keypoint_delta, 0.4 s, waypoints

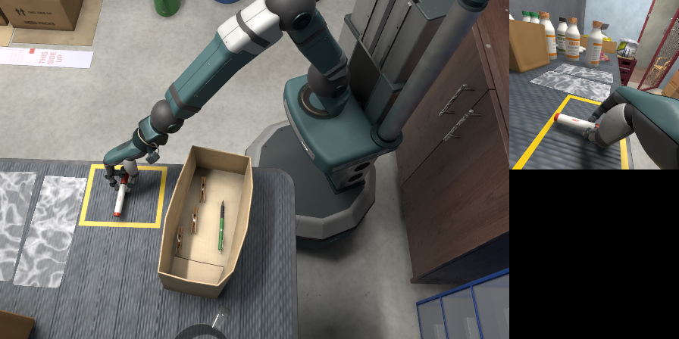R -294 972 412, -7 85 -52, -99 1 16, 4, tips 15 32 124, 16 60 125, 7 44 69. Camera 1745, 4 90 43, 100 -4 0

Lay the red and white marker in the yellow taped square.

R500517502495500501503499499t500504499i500497499m500500500
